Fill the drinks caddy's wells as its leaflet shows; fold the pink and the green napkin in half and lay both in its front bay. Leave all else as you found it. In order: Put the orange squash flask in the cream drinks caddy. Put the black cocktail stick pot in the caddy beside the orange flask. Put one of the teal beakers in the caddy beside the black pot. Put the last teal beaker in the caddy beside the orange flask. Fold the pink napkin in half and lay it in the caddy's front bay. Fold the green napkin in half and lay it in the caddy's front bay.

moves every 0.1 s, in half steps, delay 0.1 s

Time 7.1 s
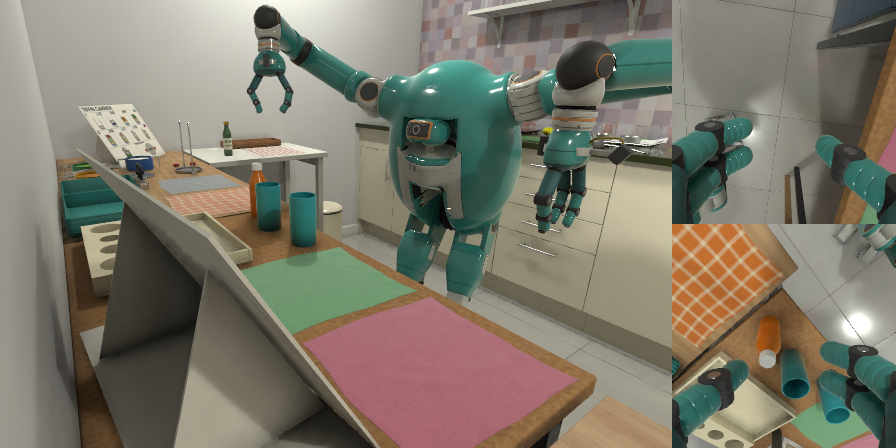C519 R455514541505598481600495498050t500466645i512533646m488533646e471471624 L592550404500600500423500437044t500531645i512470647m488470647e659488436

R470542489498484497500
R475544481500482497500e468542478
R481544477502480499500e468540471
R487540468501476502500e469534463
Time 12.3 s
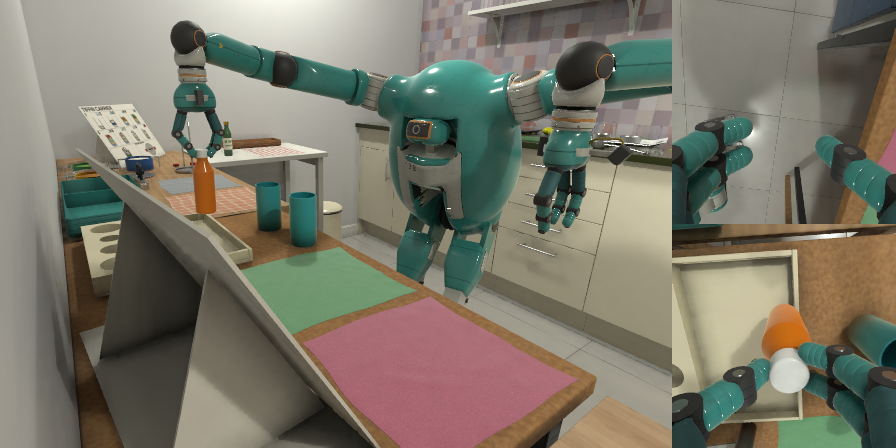C519 R425534479500600500583500556018t500483645i512518646m488519646e463487542 L592550404500600500423500437044t500531645i512470647m488470647e659488436

R500500500 B505501500
B515502500
B528503500
R495504493502500499500 B541504500
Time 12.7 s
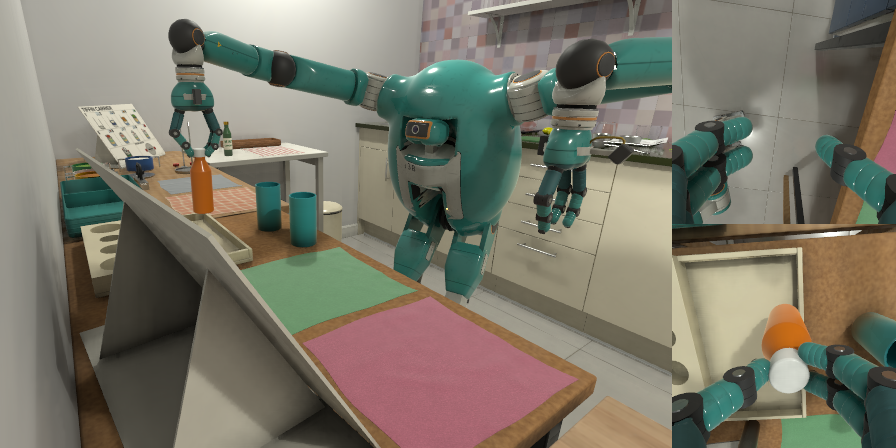C519 R423533476500600499583501556018t500483645i512518646m488519646e462487540 L591550401500600500423500437045t500531645i512470647m488470647e658488434

B551506499
B558507499
B561507499
B561507500
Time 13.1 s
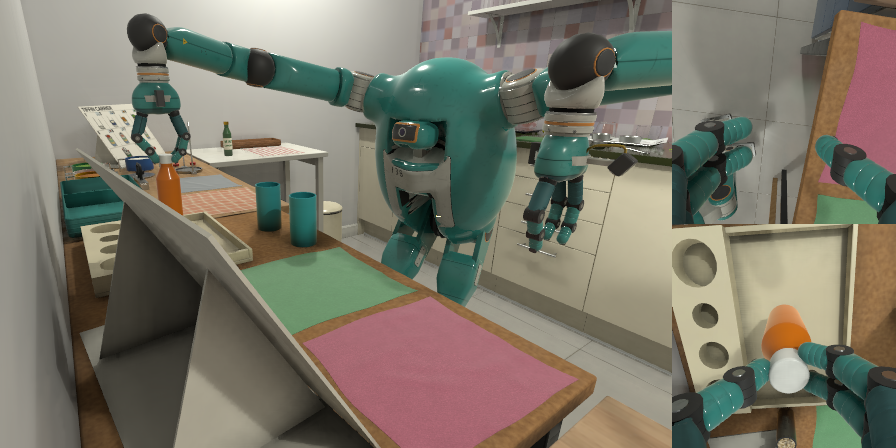C519 R408534454500600500583500556018t500483645i512518646m488519646e447487517 L576550379500600500423500437045t500531645i512470647m488470647e642488410

B558507500
B551506500
B542504499
B531503499
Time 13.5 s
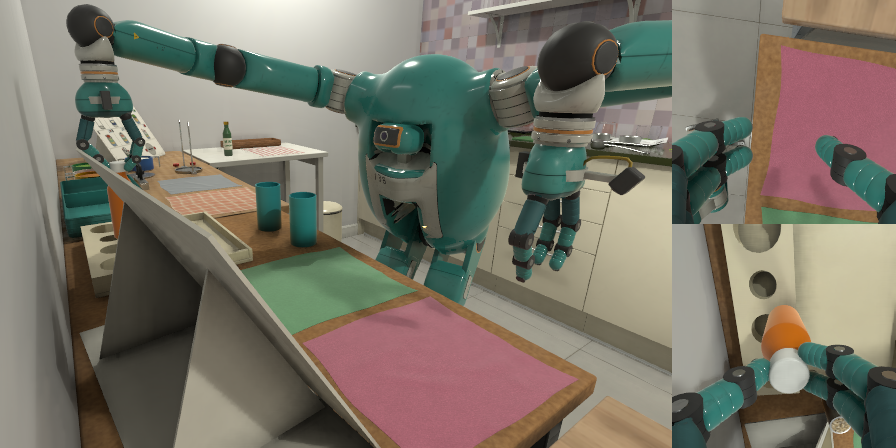C519 R396534436500600500583500556018t500483645i512518646m488519646e437487501 L564551360501600501423501437045t500531645i512470647m488470647e632488394

B518502500
hold
hold
hold
